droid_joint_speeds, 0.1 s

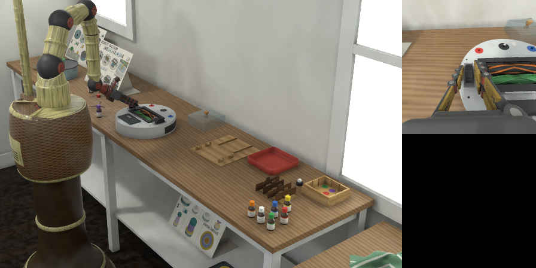R joints -35 32 45 103 -148 55 0, 573 236 103, 81 4 -58, 6 -100 1, 27. Torso joints 411. Base. Camera -889 -2663 1400, 50 75 -42, 83 -55 0

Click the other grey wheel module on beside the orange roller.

[-0.01, -0.04, -0.02, 0.03, 0.02, -0.03, -0.02, 0.79, 0.000, 0.000, 0.000, 0.00]
